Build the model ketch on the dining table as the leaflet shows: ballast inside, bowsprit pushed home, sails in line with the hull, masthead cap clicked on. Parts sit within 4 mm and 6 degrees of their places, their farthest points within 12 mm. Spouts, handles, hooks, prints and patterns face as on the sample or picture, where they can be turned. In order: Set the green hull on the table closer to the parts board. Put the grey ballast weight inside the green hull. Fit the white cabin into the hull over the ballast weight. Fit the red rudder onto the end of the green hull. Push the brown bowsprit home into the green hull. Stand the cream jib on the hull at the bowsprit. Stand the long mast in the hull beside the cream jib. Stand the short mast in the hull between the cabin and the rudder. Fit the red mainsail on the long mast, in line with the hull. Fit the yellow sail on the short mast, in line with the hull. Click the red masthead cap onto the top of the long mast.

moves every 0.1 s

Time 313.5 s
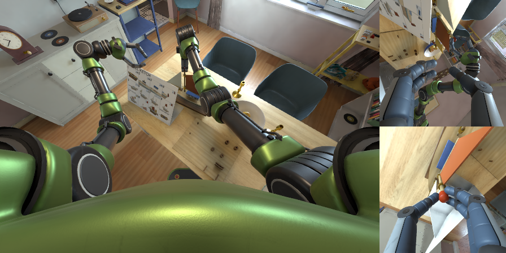C566 R488643419496600493505493400009t500486645i512512647m488512647e522602325 L436611398584554504532445577024t500521645i512480646m488481646e415624309 E500566

R502499498500495500500
hold
hold
hold
hold
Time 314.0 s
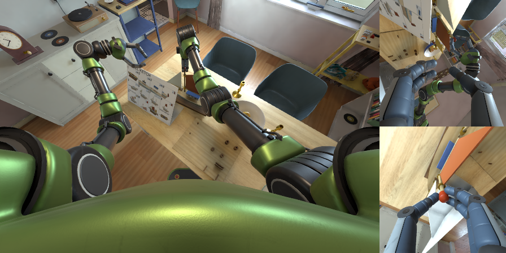C566 R489643419496600493509493401009t500486645i512512647m488512647e522602326 L436611398584554504532445577024t500521645i512480646m488481646e415624309 E500566

Rt500504499i500497499m500497499
Rt500499500i500499500m500499500
Rt500498500i500502500m500502500
Rt500497500i500503500m500503500
R501499499t500497500i500504500m500504500
Rt500492500i500510500m500510500
Ri500510500m500510500
hold
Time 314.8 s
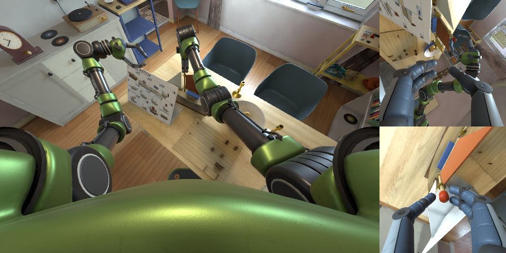C566 R488643419496600493509493401028t500477645i512522647m488522647e522601326 L436611398584554504532445577024t500521645i512480646m488481646e415624309 E500566

hold
Rt500499500
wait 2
R502492499
R502484499t500496500i500503499m500503499
R502476500m500504499
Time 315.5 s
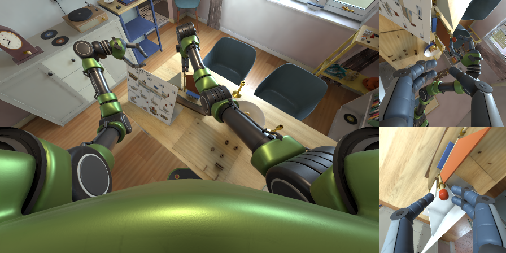C566 R489640420496600493509493401034t500474645i512525647m488525647e522601326 L436611398584554504532445577024t500521645i512480646m488481646e415624309 E500566

R503471500t500496500i500503500
R506465502500501500500i500502500m500502500
R510459504500503501500
R518452507500505502500
R525446509500508503500
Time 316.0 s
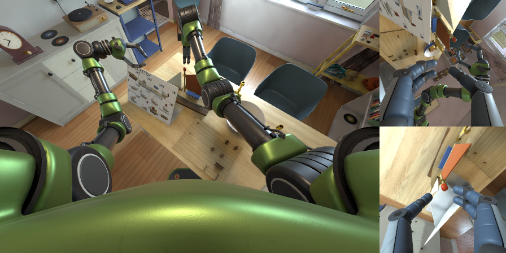C566 R492624422495600493505493400040t500471645i512528647m488528646e523595329 L436611398584554504532445577024t500521645i512480646m488481646e415624309 E500566

R529445509500509503500
R530448508499510503500
R528455506499509503500
R523462505500507502500
R518471502500505501500
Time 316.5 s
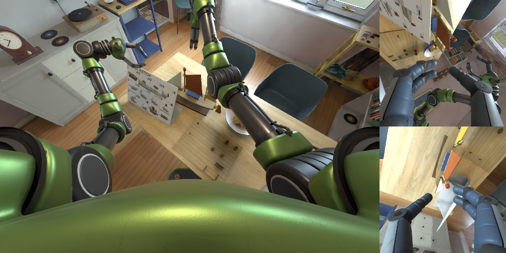C566 R502606425490599493494493400040t500471645i512528647m488528646e527586335 L436611398584554504532445577024t500521645i512480646m488481646e415624309 E500566

R512479501500503501500
R508488499
hold
hold
hold
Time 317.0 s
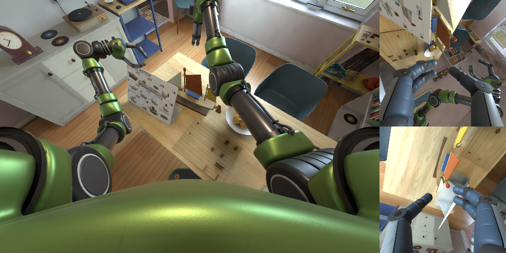C566 R505602426489599493492492401040t500471645i512528647m488528646e529583336 L436611398584554504532445577024t500521645i512480646m488481646e415624309 E500566

hold
hold
hold
hold
hold
